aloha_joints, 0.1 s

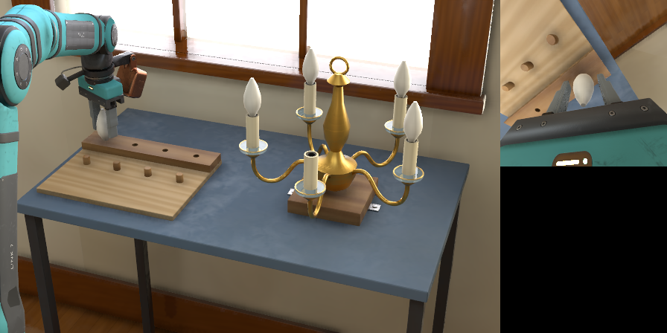R joints -12 17 93 0 70 40, 796 152 59, -1 0 -100, 47 88 -1, 51. Base. Camera -699 -711 912, 82 28 -49, 32 -95 -1
[-0.205, 0.300, 1.625, -0.004, 1.219, 0.700, 0.46, 0.000, 0.000, 0.000]

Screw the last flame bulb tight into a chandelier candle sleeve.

[-0.206, 0.302, 1.635, -0.004, 1.206, 0.701, 0.46, 0.000, 0.000, 0.000]
